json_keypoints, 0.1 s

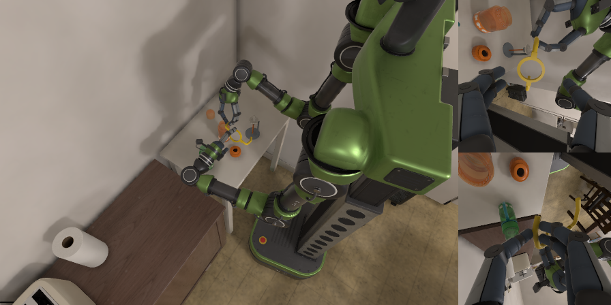R 470 -110 1047, -23 55 -80, -95 4 30, 7, tips 0 -10 145, 12 15 146, -12 13 146. L 426 -4 1073, -16 -89 -42, -26 -37 89, 94, tips 0 56 145, 12 -55 146, -12 -55 147. Camera 158 570 2048, 21 -46 -86, -92 -39 -2
{"right": {"points": [498.0, -176.1, 1143.1, 483.3, -110.9, 1042.5, 457.4, -110.0, 1050.5], "thumb": [0.0, -10.3, 145.3], "index": [11.5, 14.8, 146.4], "middle": [-11.5, 13.1, 146.3]}, "left": {"points": [445.9, 102.6, 1124.0, 411.5, -25.6, 1123.7, 441.2, 16.9, 1022.7], "thumb": [0.0, 56.0, 145.3], "index": [11.5, -54.5, 146.4], "middle": [-11.5, -54.9, 146.6]}}

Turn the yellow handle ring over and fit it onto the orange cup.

{"right": {"points": [498.1, -176.3, 1143.0, 479.9, -110.9, 1043.6, 460.8, -110.1, 1049.5], "thumb": [0.0, -3.9, 142.7], "index": [11.5, 9.3, 144.6], "middle": [-11.5, 8.5, 144.6]}, "left": {"points": [444.0, 96.9, 1119.3, 409.2, -30.0, 1116.2, 440.2, 9.8, 1020.8], "thumb": [0.0, 51.0, 145.3], "index": [11.5, -49.5, 146.4], "middle": [-11.5, -49.9, 146.6]}}
